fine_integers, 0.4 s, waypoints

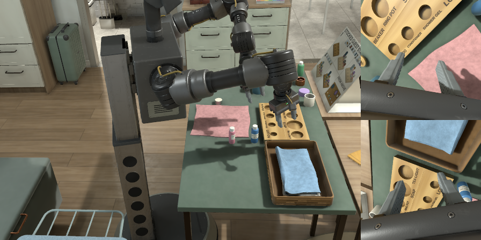R 538 -191 147, 23 7 -97, -93 -28 -24, 57. L 475 17 147, 24 7 -97, -93 -29 -25, 57. Base. Camera -26 -1459 1081, 9 82 -56, 99 -14 -6
53817,-19076,14696,-23611,17474,-2159,5711,47498,1729,14694,-23612,17398,-2211,5671,0,0,0

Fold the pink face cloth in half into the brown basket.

53717,-19377,14692,-23590,17467,-2160,5711,47484,1404,14690,-23536,17506,-2228,5671,-5,0,601
